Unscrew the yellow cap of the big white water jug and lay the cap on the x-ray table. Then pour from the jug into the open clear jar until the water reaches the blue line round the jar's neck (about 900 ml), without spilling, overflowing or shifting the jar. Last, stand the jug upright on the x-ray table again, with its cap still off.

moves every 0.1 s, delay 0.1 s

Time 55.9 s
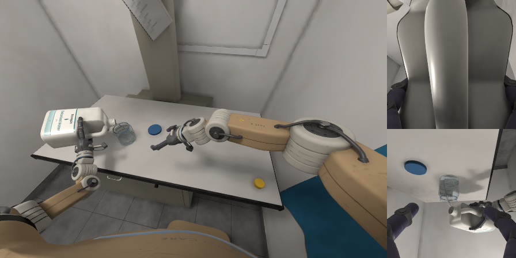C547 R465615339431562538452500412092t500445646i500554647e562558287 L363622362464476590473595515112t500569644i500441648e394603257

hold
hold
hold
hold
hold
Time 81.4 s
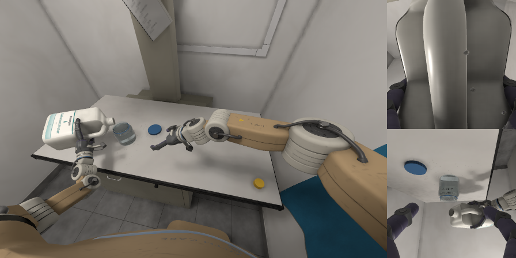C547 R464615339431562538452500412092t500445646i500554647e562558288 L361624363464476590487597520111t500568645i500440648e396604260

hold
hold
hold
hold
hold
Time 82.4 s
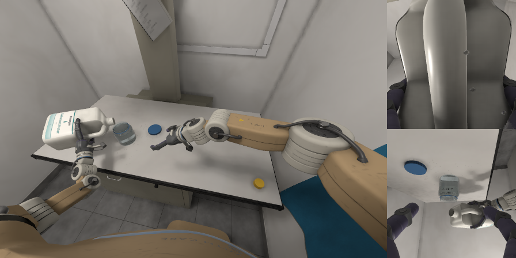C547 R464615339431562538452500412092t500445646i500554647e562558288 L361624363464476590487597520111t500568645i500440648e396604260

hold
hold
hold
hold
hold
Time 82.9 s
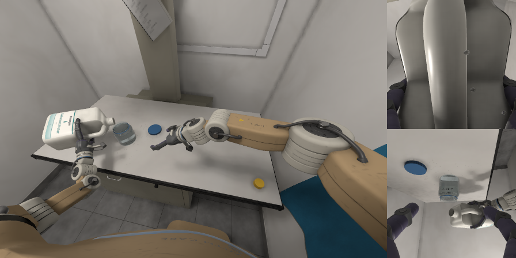C547 R464615339431562538452500412092t500445646i500554647e562558288 L361624363464476590487597520111t500568645i500440648e396604260

hold
L501496499501500499500
L500497500502501497500
L499497501503502494500
L499498501504503492500
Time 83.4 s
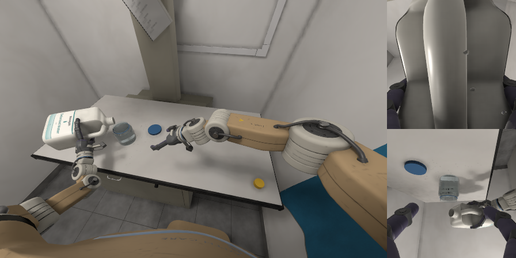C547 R464615339431562538452500412092t500445646i500554647e562558288 L361624363464476590489597522111t500568645i500440648e396604260

L498498502505503489500
L497499502505503487500
L497498503506504485500
L497498503506504484500
L496498503506504484500
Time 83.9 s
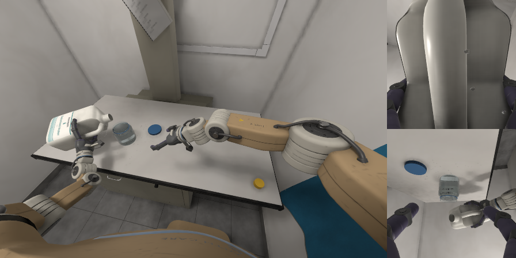C547 R464615339431562538452500412092t500445646i500554647e562558287 L359625365464476590511595530111t500568645i500440648e398605262

L496498503506504485500
L496497504506504485500
L497495504505503484500
L498493503504502484500
L498492503504502483500
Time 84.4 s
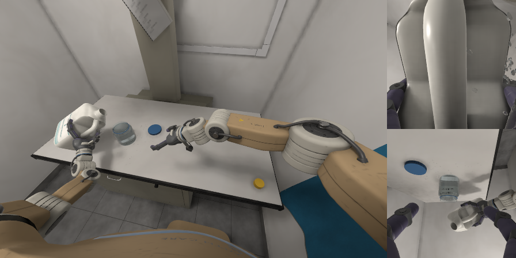C547 R464615339431562538452500412092t500445646i500554647e562558287 L357625368463477590540583538111t500568645i500440648e399605264

L498492503504503483500
L498492503504503483500
L498492503504502484500
L498492503504502484500
L497494502503501483500e494496500
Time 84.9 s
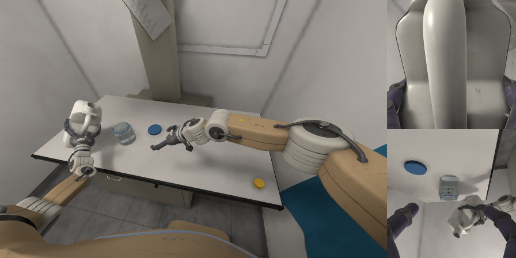C547 R464615339431562538452500412092t500445646i500554647e562558287 L355623370460483590566564541111t500568645i500440648e397604261

L495496500503501483500
L493499499503501483500
L492501497504500483500
L492501497504500482500
L492502497503500482500
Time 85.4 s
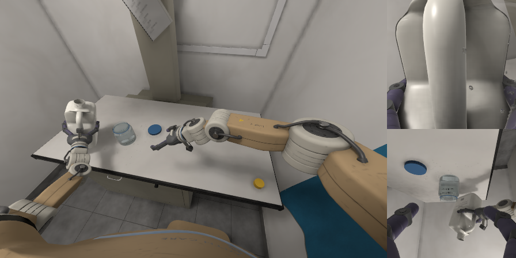C547 R464615339431562538452500412092t500445646i500554647e562558287 L351624371458491590582537543111t500567645i500440647e394603259

L491501497503500483500
L491502497503500483500
L493508497503500485500
L494515497502500488500
L497518497501500492500
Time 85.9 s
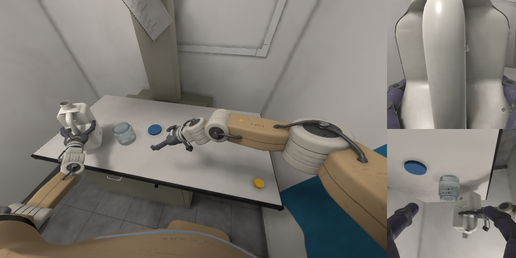C547 R464615339431562538452500412092t500445646i500554647e562558287 L347627370456499590590508544111t500567645i500439647e394603258

L499515498
L502512499
L502507499
L501504498
L501501498
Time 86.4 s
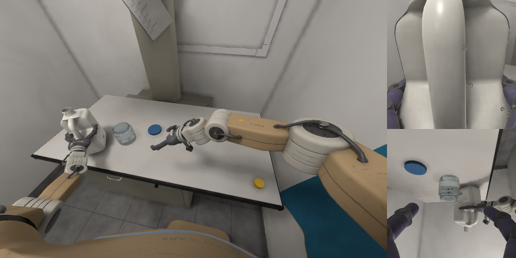C547 R465615339431562538452500412092t500445646i500554647e562558287 L346636370456502590590501544111t500567645i500439647e397604263

L501499498
hold
L501497499501500499500
hold
hold
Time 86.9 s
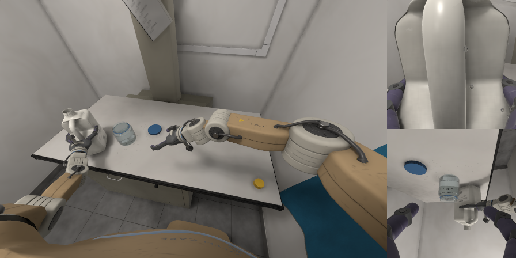C547 R464615339431562538452500412092t500445646i500554647e562558287 L345637370456502590590501544111t500567645i500439647e398604264

hold
hold
Lt500477503i500537499
Lt500498501i500504501
L501497498t500502500i500498500
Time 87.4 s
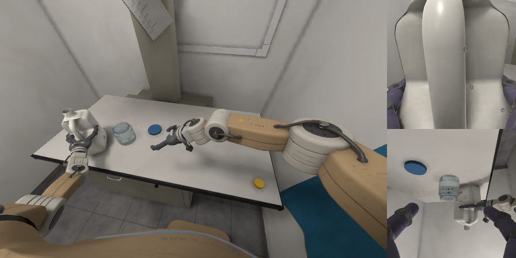C547 R464615339431562538452500412092t500445646i500554647e562558287 L345638370456502590590500544112t500567645i500438647e398604264

Lt500504500i500497501
Lt500507500i500492501
Lt500516494i500478492
Lt500519491i500475488
Lt500513492i500485491
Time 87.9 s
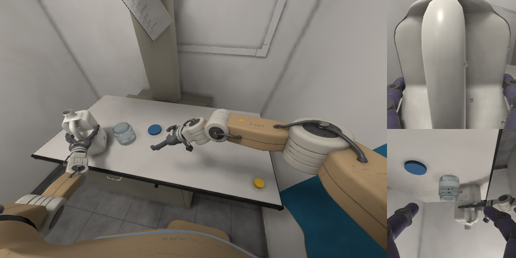C547 R467614340431562538452500413092t500445646i500554647e564557287 L348636371457501590590500543126t500578644i500426646e400603265

Lt500504498i500496497
Lt500498500
Lt500498502
hold
Lt500499500
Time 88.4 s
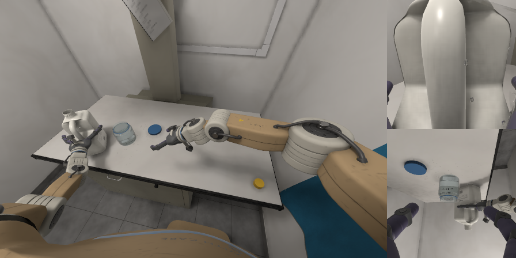C547 R467614340431562538452500413092t500445646i500554647e564557287 L348636371457502590590500543126t500588637i500412638e400603265

Lt500499500i500501500
hold
hold
hold
hold
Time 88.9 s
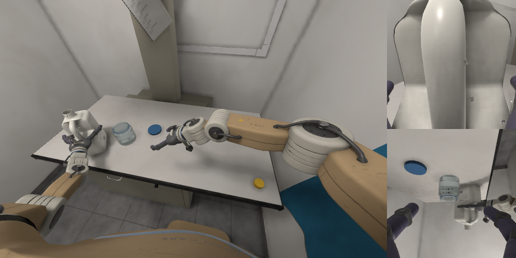C547 R467614340431562538452500413092t500445646i500554647e564557287 L348637371457502590590500543126t500587638i500413638e400603265

hold
hold
L505496491
L508494483499500500500
L514492471
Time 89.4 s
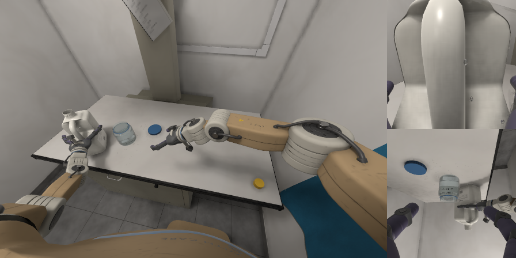C547 R467614340431562538452500413092t500445646i500554647e564557287 L349636370457502590590500543126t500587638i500413638e400603263

L517490464499500500500e492503455
L520490459499500500500e492500453
L520490460499500500500
L515492469
L510494479500500500500
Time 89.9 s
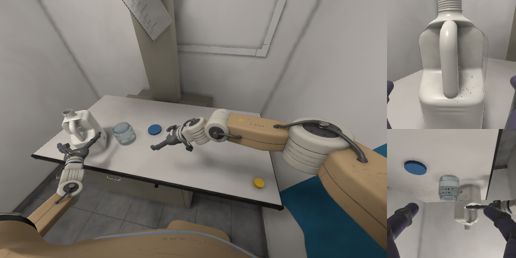C547 R467614340431562538452500413092t500445646i500554647e564557288 L357633353457505590590500543126t500587638i500413638e397604240

L506496489
hold
hold
hold
hold
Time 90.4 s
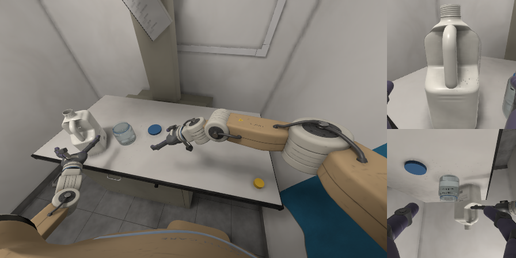C547 R467614340431562538452500413092t500445646i500554647e564557288 L360632348457505590590500543126t500587638i500413638e397604234

hold
L501500499
hold
hold
hold
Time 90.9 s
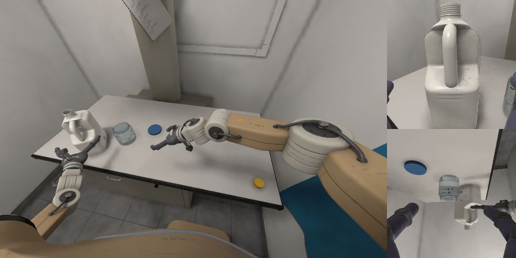C547 R467614340431562538452500413092t500445646i500554647e564557288 L360632348457505590590500543126t500587638i500413638e397604234

hold
hold
hold
hold
hold
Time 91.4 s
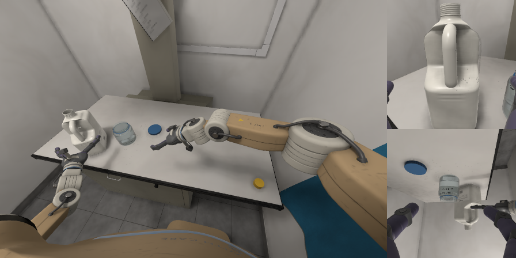C547 R467614340431562538452500413092t500445646i500554647e564557288 L360632348457505590590500543126t500587638i500413638e397604234

hold
hold
hold
hold
hold
